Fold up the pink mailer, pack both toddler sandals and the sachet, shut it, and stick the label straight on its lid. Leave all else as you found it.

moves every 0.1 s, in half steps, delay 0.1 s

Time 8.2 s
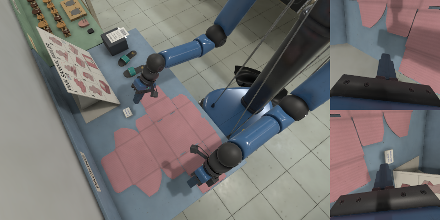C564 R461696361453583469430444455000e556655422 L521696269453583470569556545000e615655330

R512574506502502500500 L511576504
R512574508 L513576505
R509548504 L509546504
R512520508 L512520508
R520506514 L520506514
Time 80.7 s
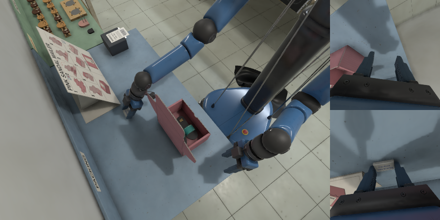C564 R448708353454586476546500411047e541639410 L556688286458590487495484401053e638666341

R512446542
R526442550502498498500
R546438559503494497500
R568442565505488495500
R586450563506486490500
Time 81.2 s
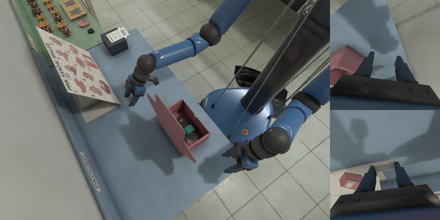C564 R457693366456587476549501413047e553653422 L556688286458590487495484401053e638666341

R597460550506486488500
R603466530506490490500
R605472501508494490500
R604478472506500490500
R596484445505504493500
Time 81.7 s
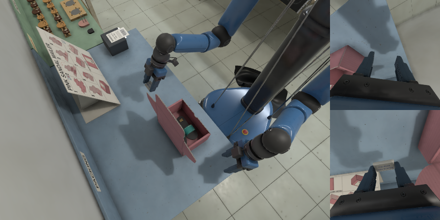C564 R484683373466591477557501418047e566661426 L556688287458590487495484401053e638666341

R588490427505504493500
R574496411502502498500
R559502396
R547504389498500502500
R541506384497500503500
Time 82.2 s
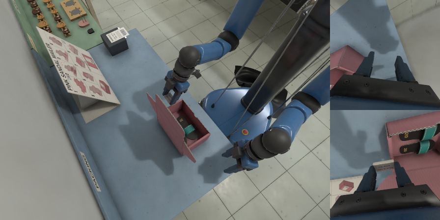C564 R505682347467592480555501416047e571659415 L556688287458590487495484401053e638666341

R531504409497500503500
R515500458
hold
hold
hold
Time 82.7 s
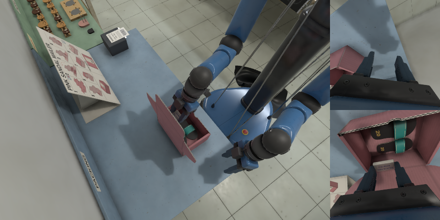C564 R509682335465591479554501416047e571657409 L556688286458590487495484401053e638666341

hold
R500500500
R500500502
hold
hold
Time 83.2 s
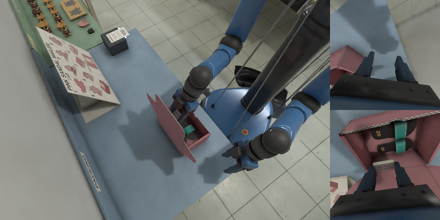C564 R508682335466591478555501416047e571657410 L556688286458590487495484401053e638666341

hold
hold
R493526495498500500500
R488552492498500502500
R486564493
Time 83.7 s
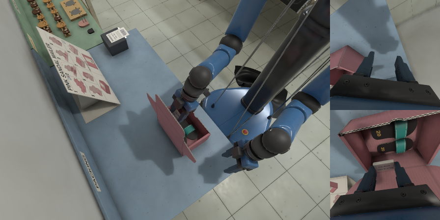C564 R507686335465591478555500416047e572657410 L556688286458590487495484401053e638666341

R486562491
R488562492
R490558494500500498500
R495544497
R500526498500500500521
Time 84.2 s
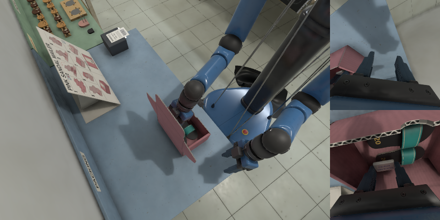C564 R504704333466591478554500416047e571657410 L556688286458590487495484401053e638666341

R502512500
hold
hold
hold
hold
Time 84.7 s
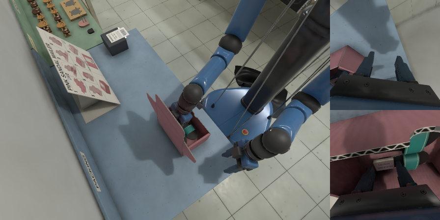C564 R504706333465591478554500416067e571657410 L556688286458590487495484401053e638666341

R500492502 L496496499502506502500
R505452505503500495500 L479474497512528508500
R510412510506500490497 L459448493520550514500
R506402517504492491500 L454436488523562519500
R496414528500480492500 L452436488523564521500
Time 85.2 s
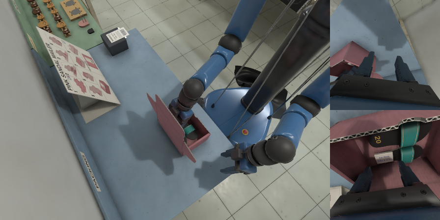C564 R506693334469593480555500417068e569656409 L550681286451587508470492405053e629661330

R481432541493466495500 L448438489523562519500
R467450555486454501500 L442442489522560517500
R465466555484452504497 L439456491520548514500
R468476550484454504500 L437472492515538511500
R470480548484456504497 L439482491510532510500
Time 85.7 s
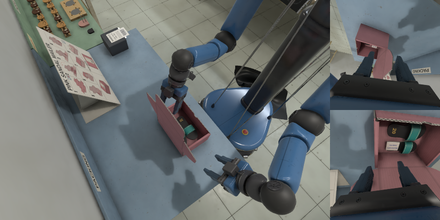C564 R498678348482590459584492446062e564658419 L533666282455571554424501435053e612642308

R465478555480450504500 L460490495508518506500
R459474565479442505497 L485498499
R457470571477436505500 L500500500500500500500
R458470569477434505500
R456472543477434505500
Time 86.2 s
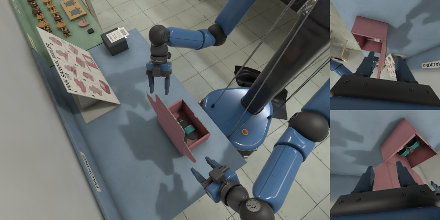C564 R488671365507579439600491500056e552655429 L528664282458568560418501442053e607634304

R455476510479436505500 L500502500
R461480480482444504500
R467484462486454503497
R471486455488458503500
R483490469492472502500
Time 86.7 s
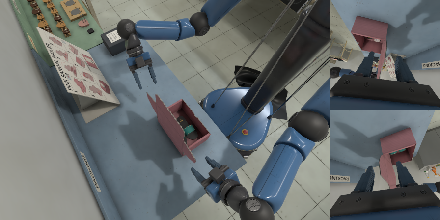C564 R477666360538568438587498550056e530635424 L528665282458568560418501442053e607634304

R495494489
hold
R500500502500500502500
hold
hold
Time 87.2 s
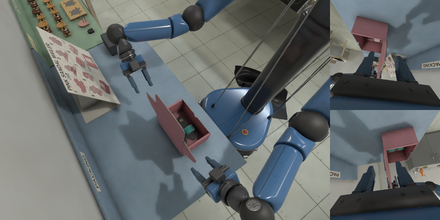C564 R477665359540568439584500554053e528631422 L528665282458568560418501442053e607634304

hold
hold
R513520483500498498491 L484520520500504500490
R523540464500498498475 L469540536500506500474
R524546462 L470544538500506500500
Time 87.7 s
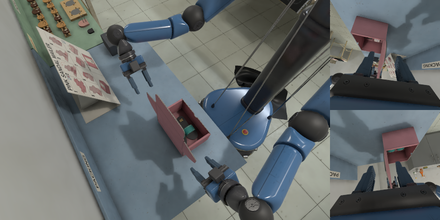C564 R479669355541568439584499555053e529631420 L524669286460568561417501444053e605634306

R522538468502500500465 L476538532500502500464
R516524478 L485526524
R509512488500500500466 L493512514500500500471
R505504495 L497504505
hold
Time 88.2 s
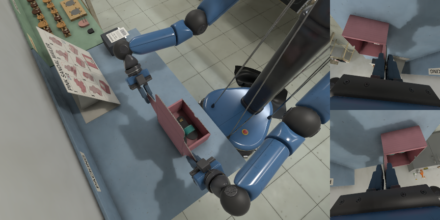C564 R482675350541568439583498555006e531633418 L521675291461568562416501445006e603634308

hold
R502502498500502502500 L500502502500498500500
R506502501497512505500 L505502505498486502500
R513502505495524507500 L510502510495474505500
R523504509494538508500 L516504517494462510500
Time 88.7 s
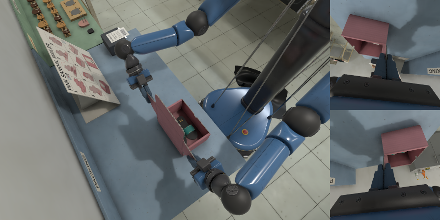C564 R483675350536568436587501550006e537641421 L521675291455568558420500440006e608642312

R527504510492546508500 L519504522494456512500
R531506509490550509500 L520506524495450513500
R532508507490558509500 L516508527497442513500
R533508503489564505500 L515508529501438512500
R533506499490564500500 L511506530504436509500
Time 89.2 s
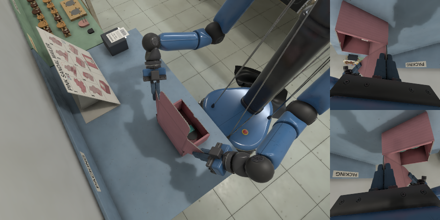C564 R491676353490562422599511497006e565662432 L527676297425562522463488408006e629663334

R529504493493564495500 L505506530507436505500
R526504490494564493500 L500504529509438504500
R526504488492564494500 L496504530507438505500
R526504486492564494500 L494504528507436505500
R523504483492564494500 L492504527507438505500
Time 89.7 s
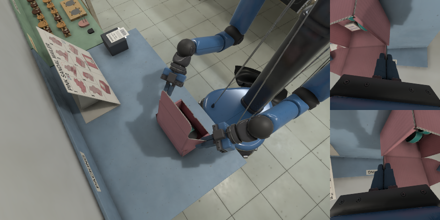C564 R497677351452558434583506444006e586668437 L528677304420558482518494402006e642668350

R520502479492566494500 L487504525509438504500
R516504482489558498500 L489504523506444509500
R512510491484536512500 L496510517496464517500
R510516500481516523500 L505516511485484526500
R512520508478506530500 L512520509480494531500
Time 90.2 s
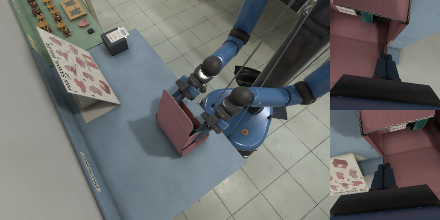C564 R502679347424549458548499412006e591669437 L526678310430549448560501420006e645669355

R512520509478502532500 L514522507478498532500
R509520510481496533500 L513522505476504530500
R506520507484494530500 L511520502479506525500
R503514505490494521500 L506516501485506516500
R501508504496496511500 L502510500492504508500
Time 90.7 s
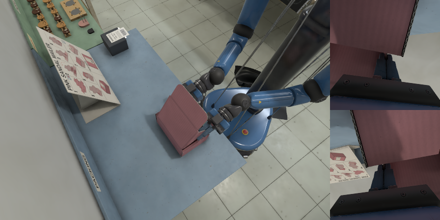C564 R504684349415518450551497414006e597670446 L529684311419518444558502418006e655670357

hold
hold
hold
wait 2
R500498500
R500496500
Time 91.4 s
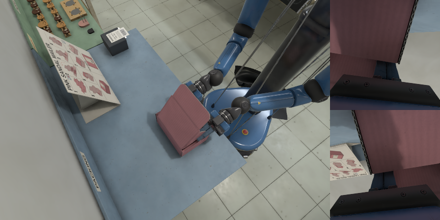C564 R504685349416515449552498414006e597670447 L529685311418516444557502418006e656670357

hold
hold
hold
R500500500500500500520
hold
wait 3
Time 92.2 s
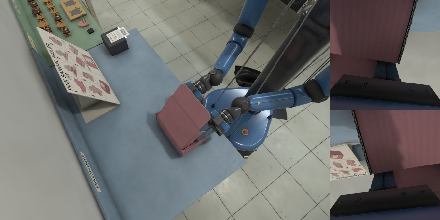C564 R504685349416515449552498415019e597670447 L529685311418516444557502418006e655670357

hold
R507498505
R522494517
R540492532
R558488540
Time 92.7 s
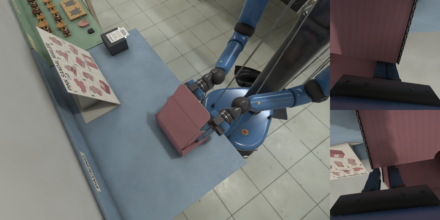C564 R511683354416516449552498414026e600670451 L529685311418516444557502418006e656670357

R552482550496506491508
R513474559485516469500
R479468560476524448540
R466460551474528440540
R464452533476528438540
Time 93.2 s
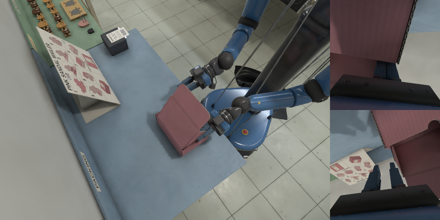C564 R512676368417536458532470410026e604669458 L529685311418516444557502418006e656670357

R461442511474528438540
R462434494474530438540
R465434481473530436536
R471436472473528436500
R477442462476528438500
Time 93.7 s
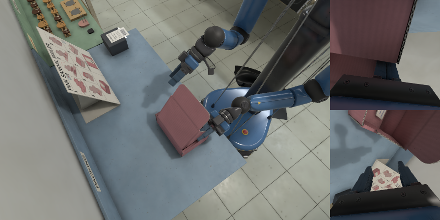C564 R503659365438570463482442420070e583667432 L529685311418516444557502418006e656670357

R484450455476528438500
R491454443476528438500
R501460434474528438500
R513468423473526443500
R528476414474524447500
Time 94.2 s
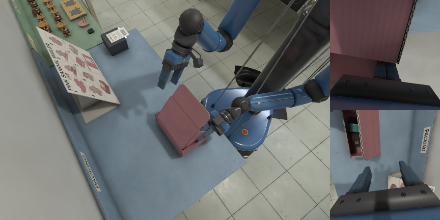C564 R501647349473585455432450446070e559653413 L529685311418516444557502418006e656670357

R546484405478522450500
R556500405484518456500
R549520446494512475500
R539524499 L500500500
R536532523500500502500
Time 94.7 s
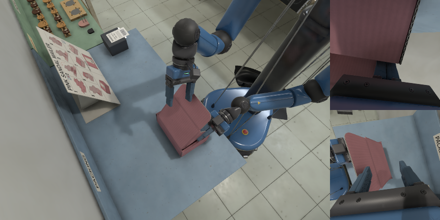C564 R513647333493586449413470461070e558650407 L529685311418516444557502418006e656670357

R532540525502498502500
R527558519507494494500
R518572508514492489500
R504572499519490483500
R493568495519488477503
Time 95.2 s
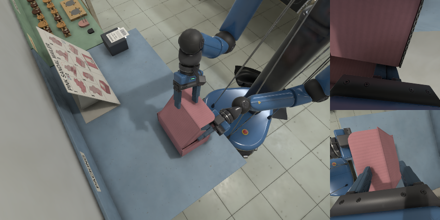C564 R518663336505590457414482453070e562654411 L529684312418514445556502417006e656670357

R478562503516486470500
R471552509512486471500
R479530509506490482500
hold
hold
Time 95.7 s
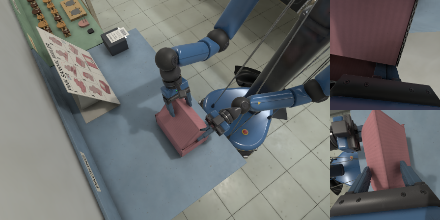C564 R514671337524590465416501445073e554648408 L529685311418516444557502418006e656670357

hold
hold
hold
L500498500500500500520
hold
hold
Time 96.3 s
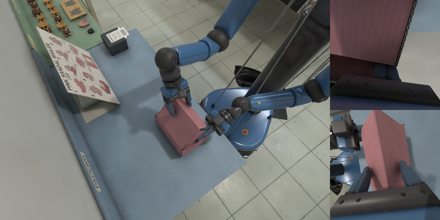C564 R514671337524590465416501445073e554648408 L529685311418516444556501417006e656670357

hold
R500502500 L500500500
hold
L505500503
L519498510
